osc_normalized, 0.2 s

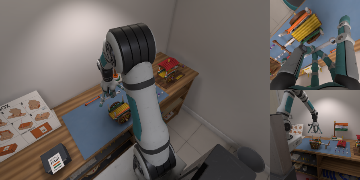R 531 -106 219, 1 0 -100, 100 0 1, 8, tips 0 -11 147, 98 -32 142, 7 10 146, -7 10 147, -100 -32 140. Base. Camera 2 135 887, 51 -43 -74, -65 -76 0

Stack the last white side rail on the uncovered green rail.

[-0.079, -0.058, 0.008, 0.000, 0.000, 0.000, 1.00, 0.000, 0.000, 0.000, 0.000, 0.000, 0.000, 0.000, 0.000, 0.000, 0.000, 0.000, 0.000, 0.000, 0.000, 0.000, 0.000, 0.000, 0.000]
